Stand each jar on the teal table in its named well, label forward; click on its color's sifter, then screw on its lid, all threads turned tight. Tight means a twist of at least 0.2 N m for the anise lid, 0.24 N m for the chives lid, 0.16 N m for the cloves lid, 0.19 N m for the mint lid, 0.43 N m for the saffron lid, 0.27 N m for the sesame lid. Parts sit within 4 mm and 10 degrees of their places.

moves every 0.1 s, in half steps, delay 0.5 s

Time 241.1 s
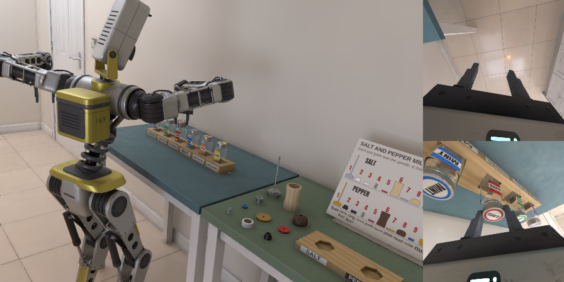C518 R475626698501592540400501501045e515564619 L301620717500600500404500471063e287566646

R497506501
R497496501
R499488502504498502500
R501484498509500500500
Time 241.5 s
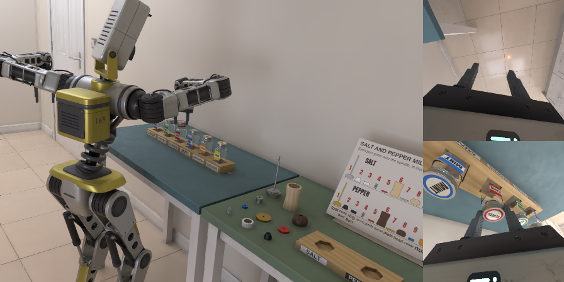C518 R475626698501594535400501502045e515563620 L301620717500600500404500471063e287566646

R501488494519500498500
R502494496528500498500
R500496496525500499500
R500496496520500501500
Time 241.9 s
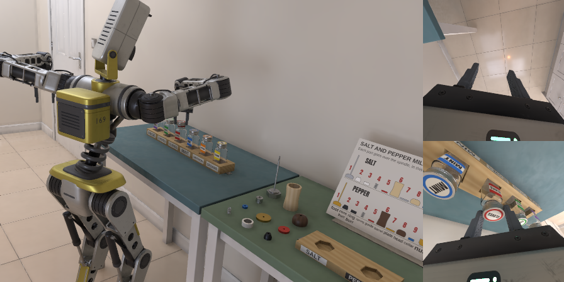C518 R475626698500594534400500501045e515563620 L301620717500600500404500471063e287566646

R499498497513500502500
R499500497506500501500
R500500500504500500500
hold
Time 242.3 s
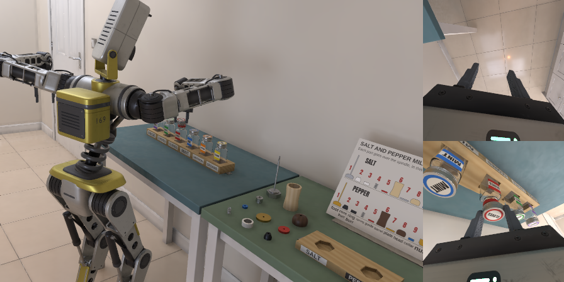C518 R475623697501587549400500501045e519563614 L301620717500600500404500471063e287566646

hold
hold
hold
R501508498
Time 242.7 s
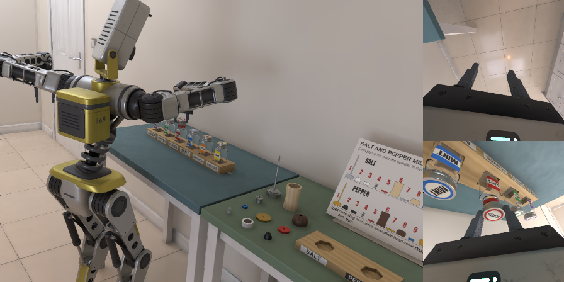C518 R475623696500583556400500501045e520564611 L301620717500600500404500471063e287566646

R501516498501500498500
R501516498
R500512500
R501506507
R501502516497500501500
R500502513486500502500
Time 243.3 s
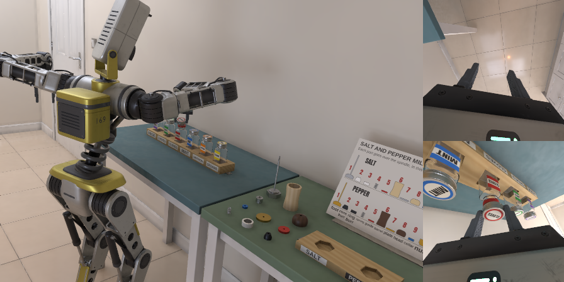C518 R475624696500582557400500501045e520565611 L301620717500600500404500471063e287566646

R500508504473500500500
R499512502466500501500
R498514499468500502500
R497516496479500503500
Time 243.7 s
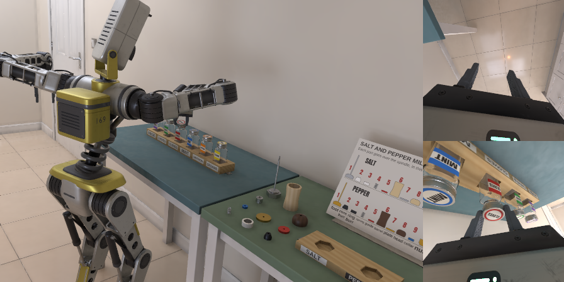C518 R475626697501582557400500501045e520566613 L301620717500600500404500471063e287566646

hold
R496516498
hold
hold
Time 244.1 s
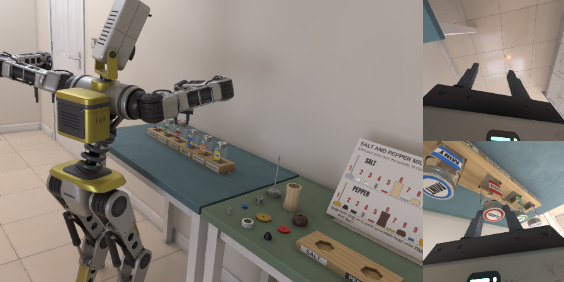C518 R475626698501592540400501502045e515563619 L301620717500600500404500471063e287566646

hold
R499506502
R497496501
R497488501504498502500
